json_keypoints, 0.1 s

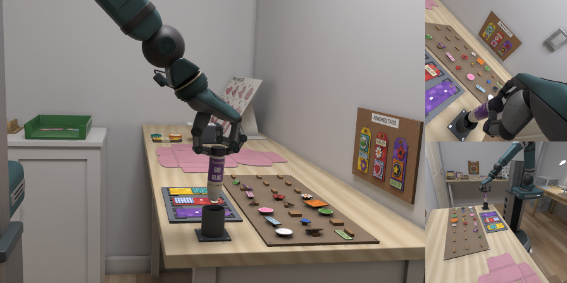R 113 -465 154, 0 0 -100, 8 -100 0, 14, tips 18 27 106, 18 66 108, 6 45 63. Base. Camera -777 -280 343, 97 -19 -17, -18 -98 4
{"arm": {"points": [112.6, -464.1, 274.3, 111.8, -447.8, 154.2, 114.3, -481.3, 154.3], "thumb": [17.7, 27.0, 106.3], "index": [18.0, 66.2, 107.5], "middle": [6.4, 44.8, 63.2]}, "base": [0.0, 0.0, 0.000]}

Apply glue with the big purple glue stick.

{"arm": {"points": [106.6, -463.5, 246.2, 106.0, -453.7, 126.2, 107.5, -473.6, 126.2], "thumb": [17.9, 34.0, 103.1], "index": [19.3, 57.2, 103.5], "middle": [6.4, 44.8, 63.1]}}
